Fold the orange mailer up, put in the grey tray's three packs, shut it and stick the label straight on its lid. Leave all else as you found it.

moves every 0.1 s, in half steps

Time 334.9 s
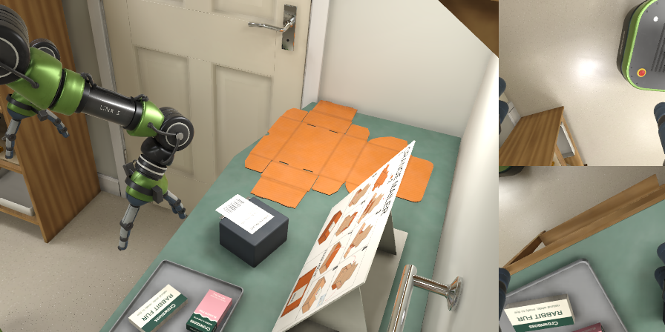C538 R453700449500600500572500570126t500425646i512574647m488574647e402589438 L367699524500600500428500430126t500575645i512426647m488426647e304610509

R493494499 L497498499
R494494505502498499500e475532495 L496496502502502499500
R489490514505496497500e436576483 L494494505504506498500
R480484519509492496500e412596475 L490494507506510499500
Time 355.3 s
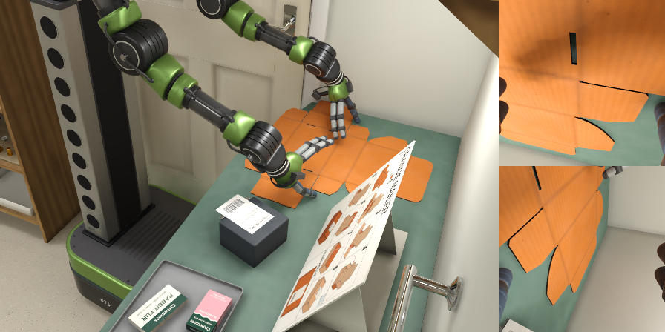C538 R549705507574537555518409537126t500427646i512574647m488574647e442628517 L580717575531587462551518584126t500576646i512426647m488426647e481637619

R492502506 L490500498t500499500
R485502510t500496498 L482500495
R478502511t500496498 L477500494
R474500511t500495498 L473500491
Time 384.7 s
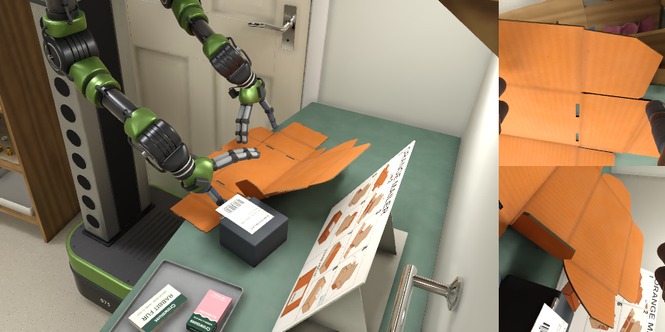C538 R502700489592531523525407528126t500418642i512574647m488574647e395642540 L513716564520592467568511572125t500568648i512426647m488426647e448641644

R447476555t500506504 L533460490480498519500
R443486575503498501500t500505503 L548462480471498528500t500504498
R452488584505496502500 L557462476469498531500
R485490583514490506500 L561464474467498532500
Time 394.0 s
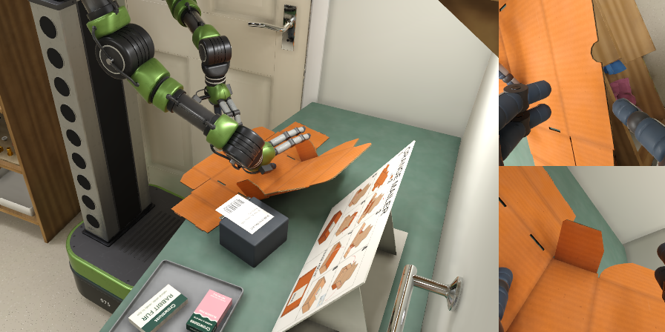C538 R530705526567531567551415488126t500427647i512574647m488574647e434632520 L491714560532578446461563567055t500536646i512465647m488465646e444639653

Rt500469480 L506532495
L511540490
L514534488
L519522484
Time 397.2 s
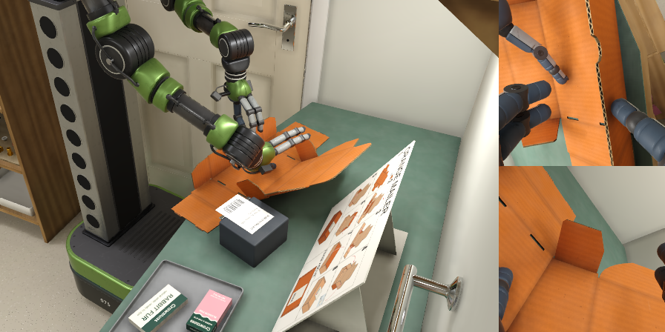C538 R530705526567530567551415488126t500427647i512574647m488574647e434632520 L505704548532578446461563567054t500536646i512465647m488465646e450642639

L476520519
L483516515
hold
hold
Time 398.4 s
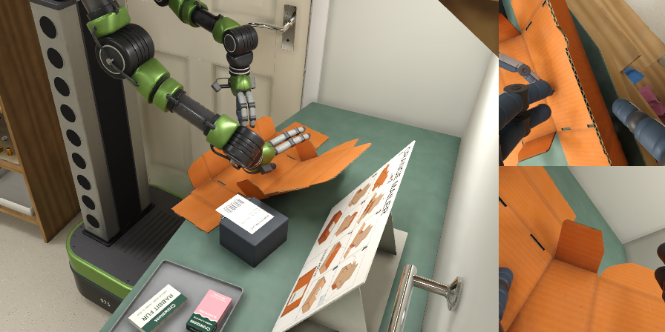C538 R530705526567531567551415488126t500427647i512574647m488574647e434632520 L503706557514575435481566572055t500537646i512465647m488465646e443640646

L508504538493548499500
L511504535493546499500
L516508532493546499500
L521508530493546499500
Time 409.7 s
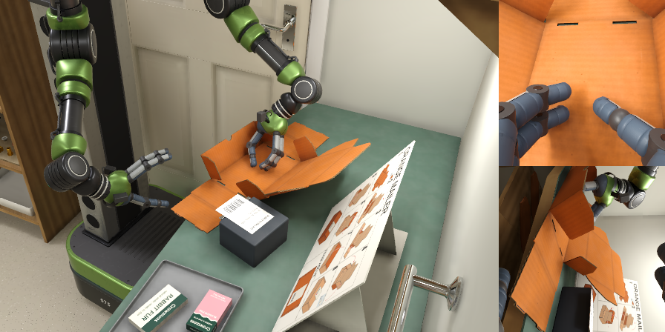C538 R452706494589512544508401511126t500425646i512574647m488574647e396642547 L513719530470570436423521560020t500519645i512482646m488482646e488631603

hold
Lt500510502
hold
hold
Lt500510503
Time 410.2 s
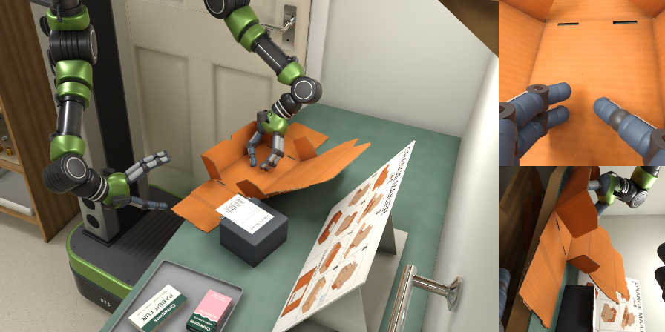C538 R452707493589513544509401511126t500425646i512574647m488574647e396642546 L513719530470570435422521559020t500519645i512482646m488482646e488631603

R504510498
R511524495
R522530489 Lt500509503
R532524484
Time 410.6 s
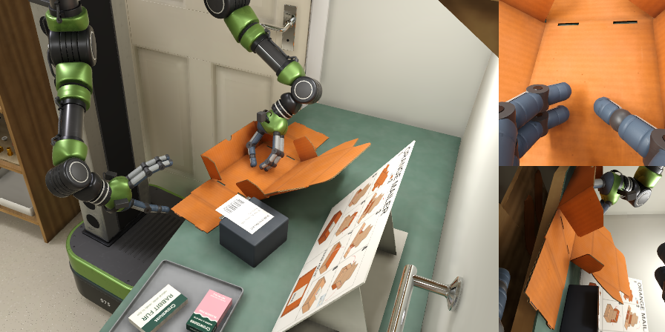C538 R453709493589513544509401511126t500425646i512574647m488574647e396642544 L513719530470570435422521559020t500519645i512482646m488482646e488631603

R540514482
R546506480
R539494483
R528478488500502500500 Lt500509503
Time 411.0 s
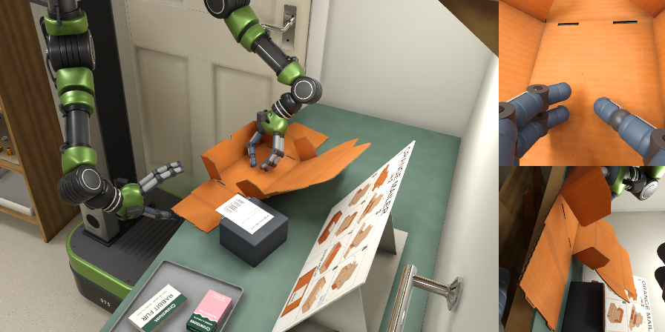C538 R460712490589513544509401511126t500425646i512574647m488574647e397642538 L513719530470570435422521559020t500519645i512482646m488482646e488631603

R518466496 Lt500509504
R513460503
R513458505
R517460507
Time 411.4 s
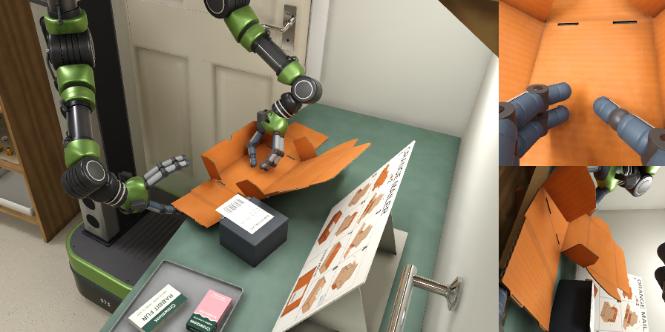C538 R463706489589513544509401511126t500425646i512574647m488574647e396642541 L513719530470570436423521560020t500519646i512482646m488482646e488631603

R524466513502498499500
R533476517502494499500
R541486520502490499500t500500499
R547492523504488498500
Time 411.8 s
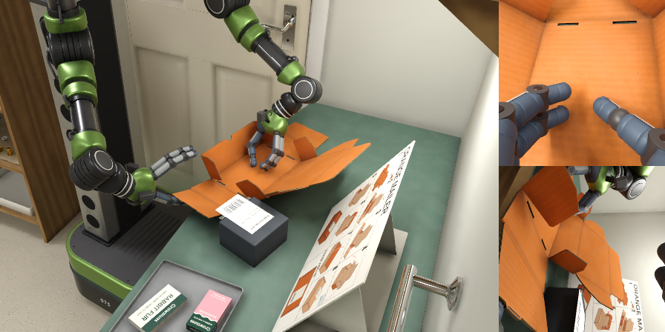C538 R468701491588513545509401510126t500425646i512574647m488574647e395642543 L513719530470570436423521560020t500519646i512482646m488482646e488631603

R550494520505490497500t500501499
R549494518506494495500t500501500 Lt500510502
R545490514508498494500
R539484512509500491500
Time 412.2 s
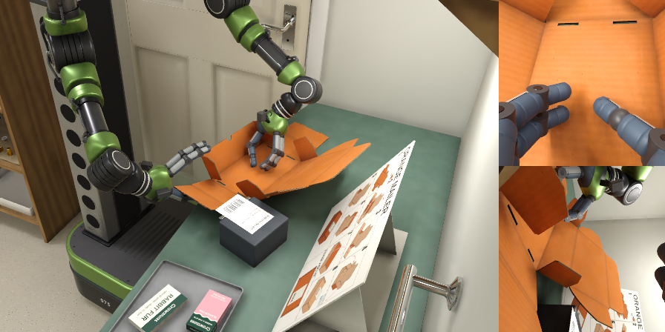C538 R477700495586509550506400507126t500424644i512574647m488574647e396642539 L513719530470570436423521560020t500519646i512482646m488482646e488631603

R531476514513500489500t500502501
R523470515513500487500t500502502
R519468520517500485500t500503502
R518470522519500484500
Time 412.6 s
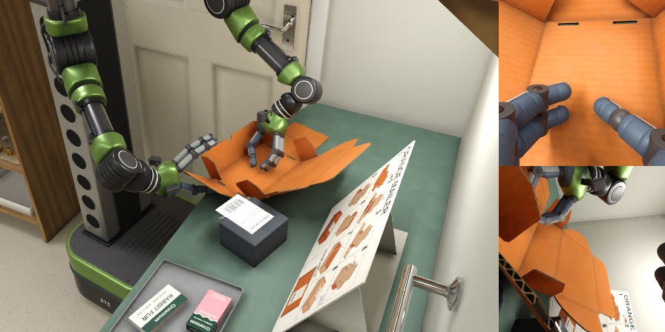C538 R482695497586499551499400500126t500423645i512574647m488574647e397642538 L513719530470570436423521560020t500519645i512482646m488482646e488631603

R522478527519500484500t500504502
R526486530517500485500 Lt500509503
R527492531513500489500
R523496529t500503501
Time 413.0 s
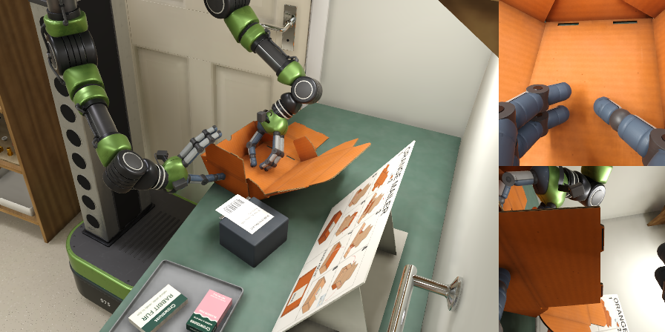C538 R486691502586487550491401489126t500425646i512574647m488574647e397642538 L513719530470570436423521560020t500519645i512482646m488482646e488631603

R512496516502500499500
R496494497496500502500
R481496480492500506500
R474506470487500511500
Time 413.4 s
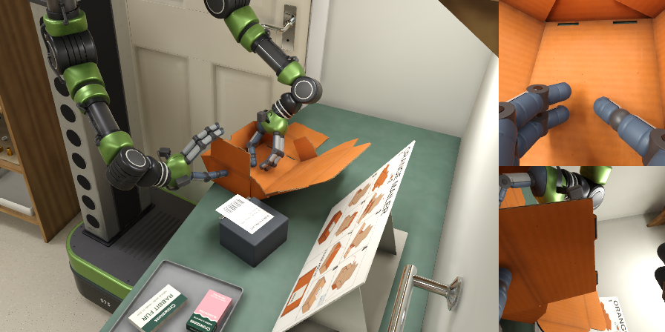C538 R486691503586489550492401491126t500426646i512574647m488574647e396642539 L513719530470570436422521560020t500519645i512482646m488482646e488631603

R474518470486500512500t500501500
R477528471486500512500
R480538477486500512500t500499500
R483546479487500511500t500498500
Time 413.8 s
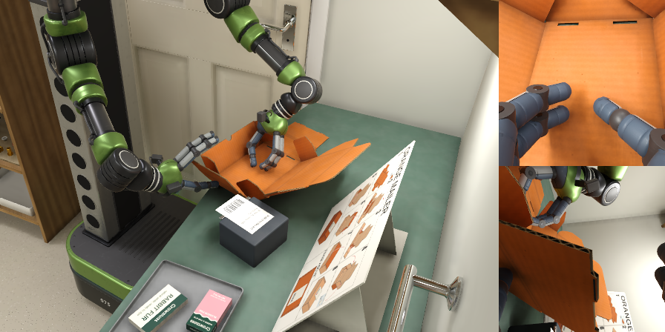C538 R482695498586499551499400500126t500427646i512574647m488574647e397642538 L513719530470570435422521559020t500519645i512482646m488482646e488631603

R487540487489500510500
R492526493t500499499
R496510497
hold
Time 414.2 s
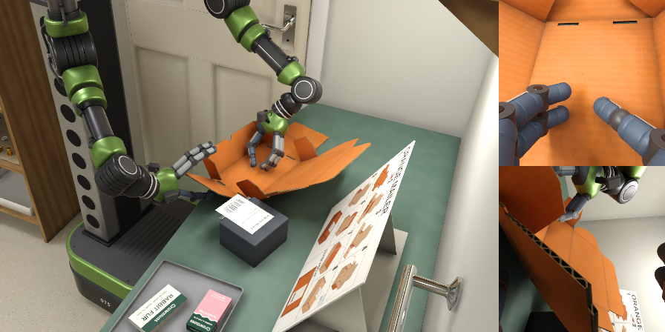C538 R480701496586505551503400504126t500426646i512574647m488574647e397642537 L513719530470570435422521559020t500519645i512482646m488482646e488631603

hold
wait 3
R499498503
hold
hold
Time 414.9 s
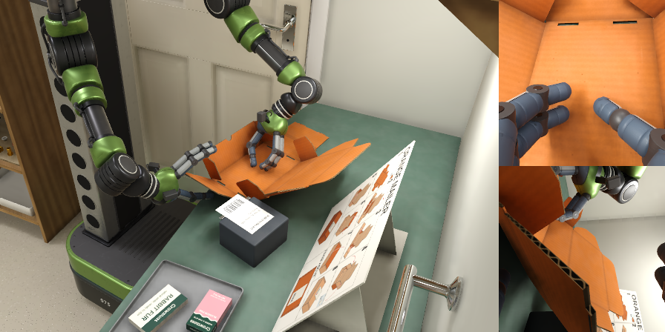C538 R480701496586505551503400504126t500425645i512574647m488574647e397642537 L513719530470570435422521559020t500519645i512482646m488482646e488631603

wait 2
R499500503 L493514504 B501501498
R498500505500498500500 L493514508501498497500 B503502495
R498500510500496500500 L489514514499496498500 B505503492
R499500512500494500500 L487514520499494498500 B508504490
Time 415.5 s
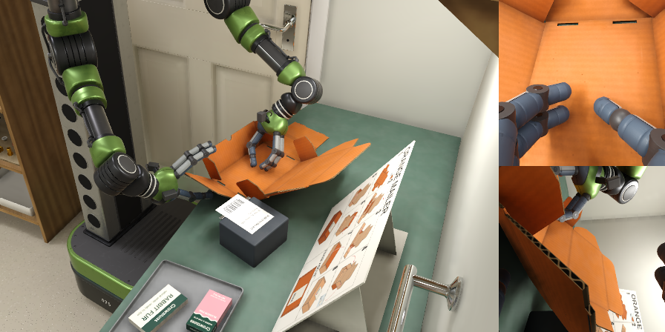C538 R480700496586505550503400504126t500425645i512574647m488574647e398642538 L513719530469570436423521560020t500519646i512482646m488482646e488632604

R498500514500494500500 L485514523499492498500 B510505487
R498500519500494500500 L484514526501492497500 B511506484
R497502521500492500500 L483516529501490497500 B512506482
R496500524500490500500 L480516532501490497500 B513507481
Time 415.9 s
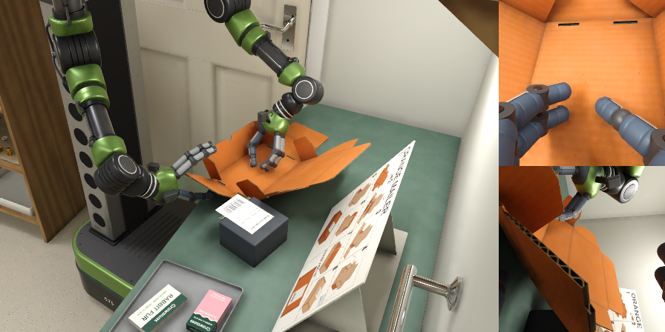C538 R480701496587505550503400504126t500425645i512574647m488574647e400642539 L513719529469570436423521560022t500521646i512482646m488482646e488635606

R497500521500490500500 L478516533499488498500t500506502 B513507480
R497500521500490500500 L478516533499488498500 B514507479
R495500522500490500500 L478516533498488496500 B514507480
R497502521500490500500 L479514530498490496500 B513507481
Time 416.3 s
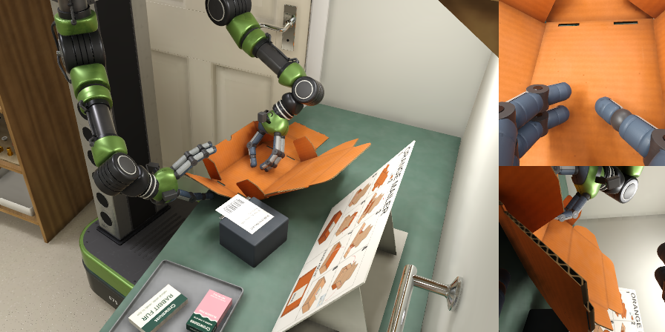C538 R480700495587505550503400504126t500425645i512574647m488574647e403642539 L513719529469570436423521560022t500521646i512482646m488482646e489639608

R496502520500492500500 L481514529498490496500t500505502 B512506482
R496500520500492500500 L482514527499492498500 B510506484
R496500515 L484514521499492498500 B509505487
R497500513500494500500 L487514518 B507504490
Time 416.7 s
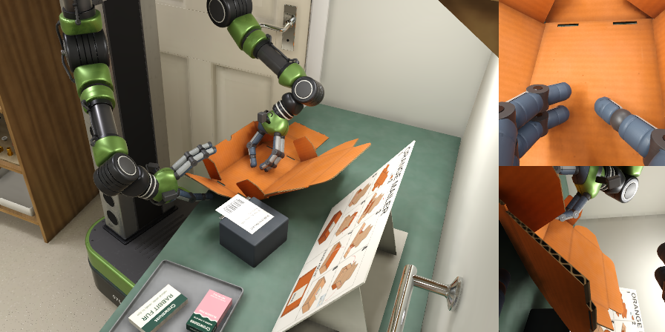C538 R480701495587505550503400505126t500425645i512574647m488574647e405642540 L513719529468570436423521561021t500520645i512482646m488482646e490640610

R498500510 L490514512500494496500t500505503 B505503493
L492514506 B503502496
hold
hold
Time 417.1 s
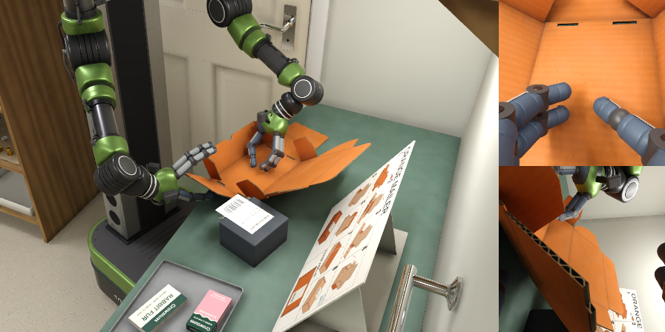C538 R480701495586505550503400505126t500425645i512574647m488574647e406642541 L513719529469570436423521560020t500519646i512482646m488482646e489641611

hold
R474492475 L500500500500500500500
R450482449
R431470429 Lt500506502
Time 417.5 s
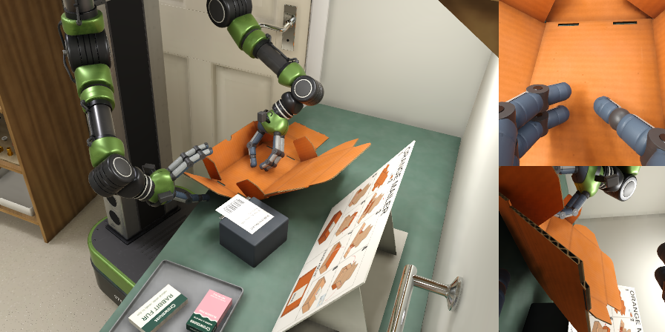C538 R476699492587505550503400504126t500425645i512574647m488574647e406642539 L513719529469570436423520560021t500520647i512482646m488482646e489641611

R430460430 Lt500505501
R438442439
R451424446
R473410455 Lt500503500
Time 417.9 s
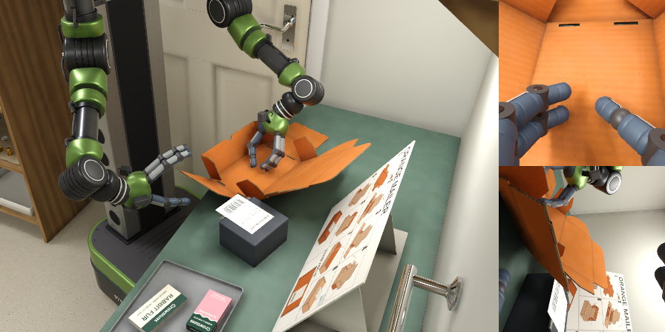C538 R466691480587505550504400504126t500425645i512574647m488574647e407642534 L513719529469570436423521560022t500521647i512482646m488482646e489641612

R495404462
R525412461504500500500
R550426457506500499500 Lt500502500
R574450452509502500500
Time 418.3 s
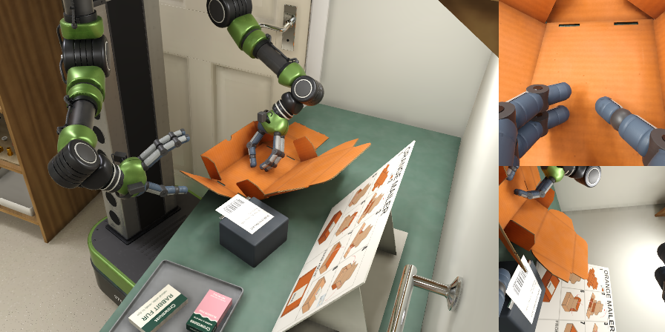C538 R468675473587505549504400503126t500425645i512574647m488574647e408642530 L513719529469570436423521560022t500521646i512482646m488482646e489641612

R587470450511502499500
R596488450511502499500 Lt500501500
R599498453509502500500
R601504456509502500500
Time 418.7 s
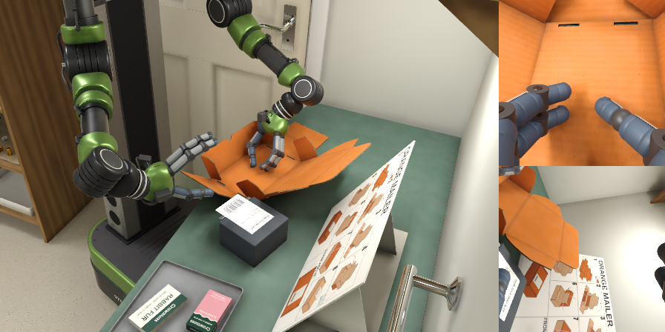C538 R482672465587502549504400497126t500425645i512574647m488574647e413639518 L513719529469570436423521560022t500521646i512482646m488482646e489641612

R600508459507504501500 Lt500501500
R602512463507504501500
R603516469507504501500 Lt500501500
R605520477510504502500 Lt500500501
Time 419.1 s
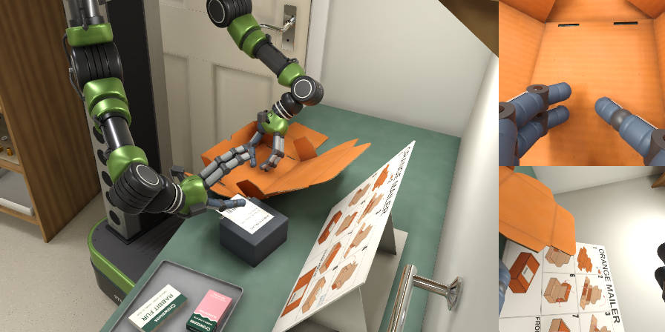C538 R500673458588500548504400492126t500425645i512574647m488574647e421635506 L513719529469570436423521560021t500520645i512482646m488482646e489641612

R604524489510504502500
R599526507508502503500
R596526526507502501500
R587524549507502501500 Lt500500499
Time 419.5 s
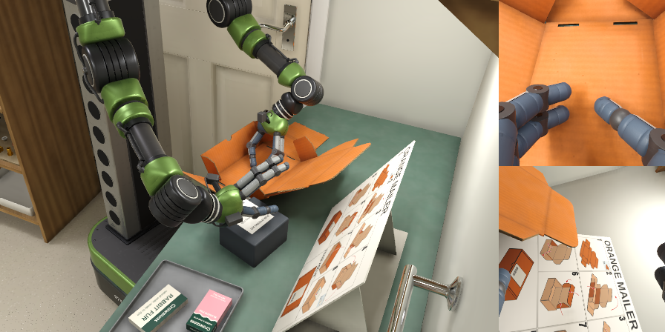C538 R521678457588497547504401486126t500425645i512574647m488574647e431628497 L513719529469570436423521560021t500520646i512482646m488482646e489641612

R578522566508504503500
R568518578508504503500 Lt500499499
R559516578508504503500 Lt500499500
R539510556506502499500
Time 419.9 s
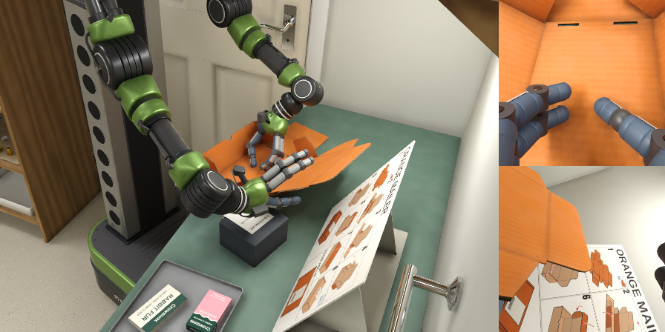C538 R533682469589496545505402481126t500425645i512574647m488574647e436629501 L513719529469570436423521560020t500519645i512482646m488482646e489641612

R520504530
hold
hold
hold
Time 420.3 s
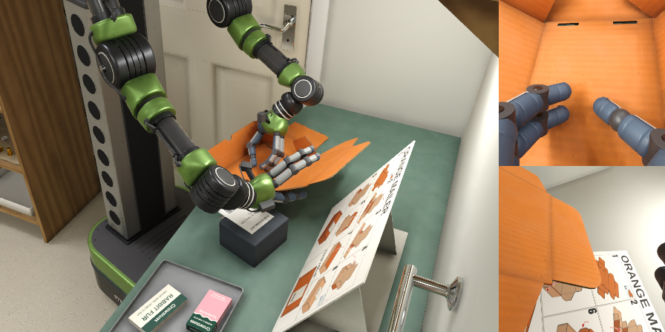C538 R536682473589494545504402479126t500425645i512574647m488574647e437629503 L513719529469570436423521560020t500519645i512482646m488482646e489641612

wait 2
R496498502
hold
Lt500500501
hold
R499498503
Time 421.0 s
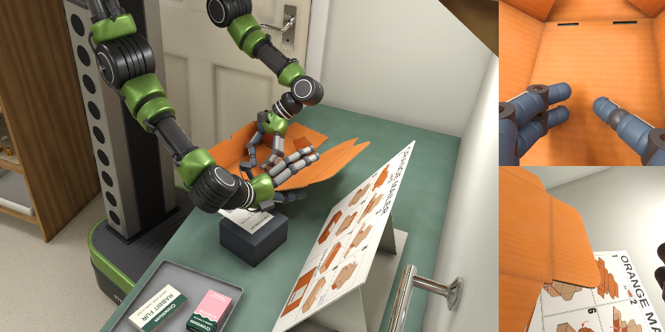C538 R536682473589494545504402479126t500425645i512574647m488574647e437629503 L513719529469570436423521560020t500519646i512482646m488482646e489641612

Lt500501500
L500496500t500501500
L502478504
L504456507
L510436515494500501500
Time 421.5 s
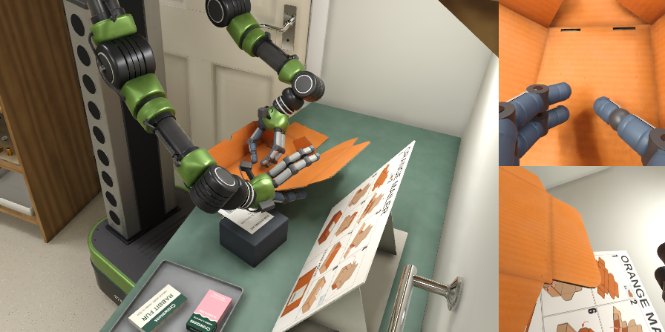C538 R536682473589494545504402479126t500425645i512574647m488574647e437630503 L513714530469570436423521560020t500519646i512482646m488482646e488641613

L514428520487498504500
L519428524475496508500
L518434527465496511500
L519440529459494511500
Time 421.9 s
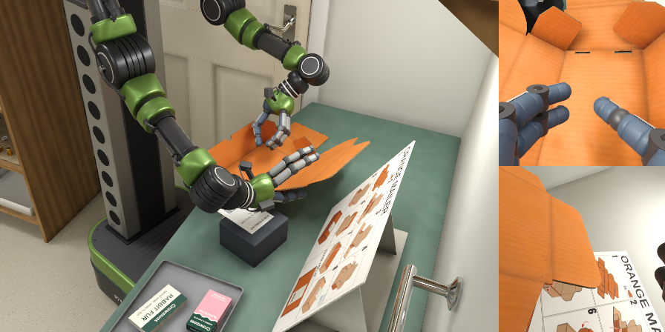C538 R536682473589494545504402479126t500425645i512574647m488574647e437630503 L517702534468558425421526555020t500519646i512482646m488482646e484642618

L517446534457494512500
L514458542457494512500
L510468551456494511500
L508482556455490509500
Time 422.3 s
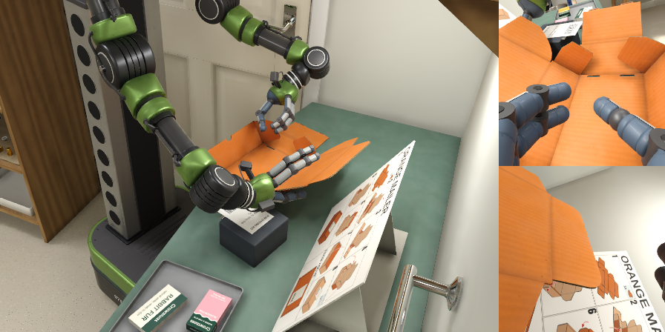C538 R536682473589494545504402479126t500425645i512574647m488574647e437630503 L519694541468535412417534544020t500519646i512482646m488482646e480642621

L505490560456488506500
L503496561457484503500
L502498559460484500500
L501500542472488498500
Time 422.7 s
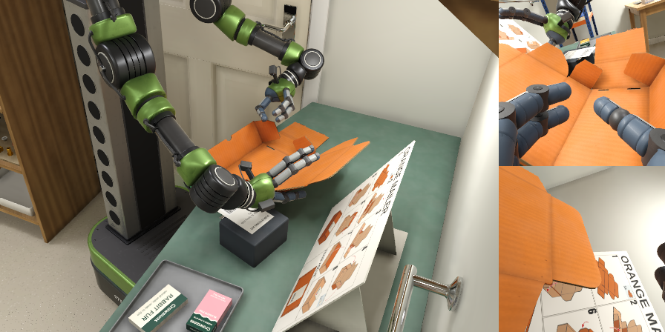C538 R536682473589494545504402479126t500425645i512574647m488574647e437629503 L520693551476511404413541527020t500519646i512482646m488482646e475642623

hold
hold
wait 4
L499498503
hold
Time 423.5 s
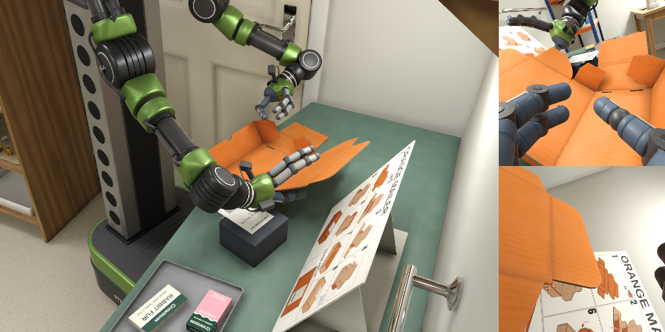C538 R536682473589494545504402479126t500425645i512574647m488574647e437629503 L520693552477508403413543524020t500519646i512482646m488482646e474642623

hold
hold
L502508499499502503500
L506516495500506504500
L509522491499508507500
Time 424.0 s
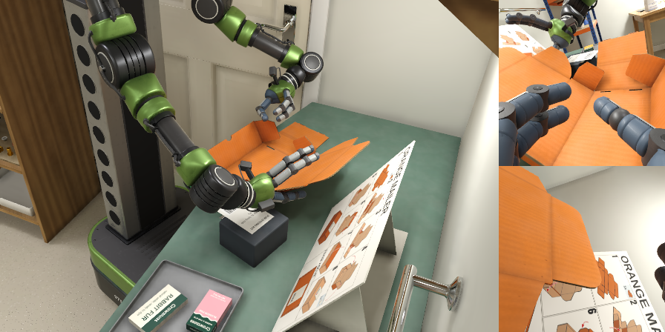C538 R536682473589494545504402479126t500425645i512574647m488574647e437629503 L521695552475507403413541526020t500519646i512482646m488482646e476642622

L512522488499508507500
L513516487499508507500
L516508483500506504500
L518504482
